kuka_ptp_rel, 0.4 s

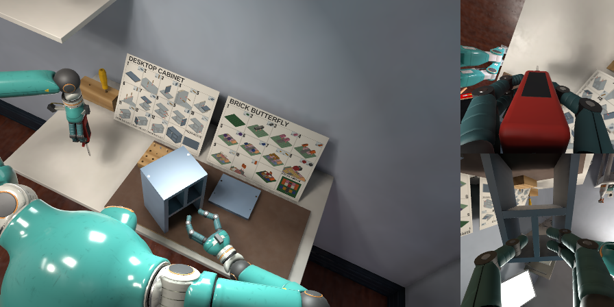R joints 54 94 -96 134 58 43 -97, 321 -162 165, 46 89 -1, -89 46 0, 30, tips 0 -24 145, 12 22 146, -12 23 146. L joints 124 91 -105 116 -68 82 68, 397 312 248, -2 -1 -100, 92 40 -2, 35, tips 0 25 144, 12 -27 146, -12 -27 146. Torso joints 469. Base. Camera -190 -337 1284, 58 12 -80, 38 -91 13

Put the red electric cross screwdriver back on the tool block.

R: PTP_REL {A1 0.03, A2 0.08, A3 0.05, A4 0.14, A5 0.07, A6 -0.05, A7 -0.11}
R: GRIP(30.0)
L: PTP_REL {A1 -1.31, A2 2.77, A3 -1.72, A4 0.40, A5 -1.81, A6 -1.61, A7 -1.66}
L: GRIP(20.0)
